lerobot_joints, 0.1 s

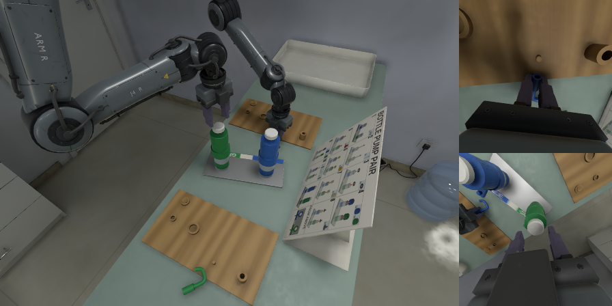R joints -5 26 -70 124 29 -98 67, 168 -43 253, 0 0 -100, -40 -91 0, 51. L joints -8 10 -20 73 -13 -61 -73, 303 187 18, 0 0 -100, 96 -27 0, 17. Torso joints 719. Base. Camera 473 -507 724, -33 56 -76, 89 46 -4
{"right_j1.pos": -4.8, "right_j2.pos": 25.9, "right_j3.pos": -70.0, "right_j4.pos": 123.6, "right_j5.pos": 29.0, "right_j6.pos": -98.4, "right_j7.pos": 67.1, "right_grip.pos": 55, "left_j1.pos": -8.2, "left_j2.pos": 9.7, "left_j3.pos": -20.2, "left_j4.pos": 73.0, "left_j5.pos": -12.7, "left_j6.pos": -61.5, "left_j7.pos": -73.3, "left_grip.pos": 18, "t1.pos": 718.5, "forward.pos": 0.0, "left.pos": 0.0, "turn_left.pos": 0.0}

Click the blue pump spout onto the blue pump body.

{"right_j1.pos": -3.8, "right_j2.pos": 24.6, "right_j3.pos": -70.5, "right_j4.pos": 122.5, "right_j5.pos": 29.8, "right_j6.pos": -99.4, "right_j7.pos": 70.2, "right_grip.pos": 30, "left_j1.pos": -9.6, "left_j2.pos": 9.9, "left_j3.pos": -18.9, "left_j4.pos": 76.2, "left_j5.pos": -13.6, "left_j6.pos": -62.9, "left_j7.pos": -72.8, "left_grip.pos": 0, "t1.pos": 718.6, "forward.pos": 0.0, "left.pos": 0.0, "turn_left.pos": 0.0}
